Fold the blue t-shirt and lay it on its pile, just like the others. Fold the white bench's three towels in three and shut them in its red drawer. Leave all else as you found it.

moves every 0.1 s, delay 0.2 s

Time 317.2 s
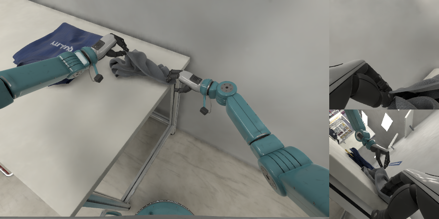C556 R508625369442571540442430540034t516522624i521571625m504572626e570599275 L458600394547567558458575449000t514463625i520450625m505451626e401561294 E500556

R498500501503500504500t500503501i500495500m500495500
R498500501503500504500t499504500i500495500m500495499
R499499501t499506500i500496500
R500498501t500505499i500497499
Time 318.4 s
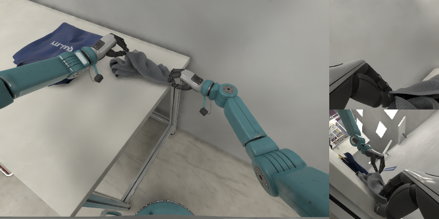C556 R507622370437564543447423537009t515535623i521559624m504560625e568600275 L458600394547567558458575449000t514463625i520450625m505451626e401561294 E500556

R501497500t500503500i500495500m500495500
R501498500t500504500m500494500
Rt500504500i500494500m500494500
Rt500505500i500493499m500494500
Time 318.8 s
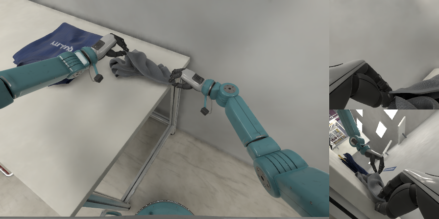C556 R508621369437564543447423537003t515537624i521555626m504555626e569600274 L458600394547567558458575449000t514463625i520450625m505451626e401561294 E500556

R500500500t500507499i500492498m500494499
Rt500507499i499494498m500498499
Rt501513496i498490496m500496497
Rt502519493i498487495m500494496
Rt502521492i498485494m500492496
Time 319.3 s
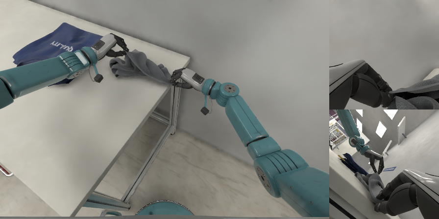C556 R508621369437564543447423537000t515537626i522553626m504550626e569600274 L458600394547567558458575449000t514463625i520450625m505451626e401561294 E500556

hold
Rm501493497
hold
R500499500
R500497499500501500500 L500498500
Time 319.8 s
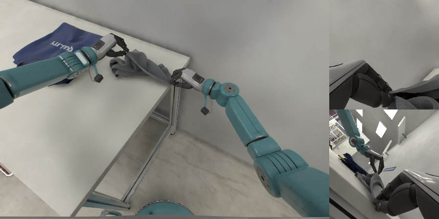C556 R508621369437564543447423537000t513538625i521552626m503549626e569600274 L458600394547567558458575449000t514463625i520450625m505451626e401561294 E500556

R501494499 L499496500
R501492499500502499500 L499495500499499501500
R501491499499503499500 L500495500
R501491499 L500495500
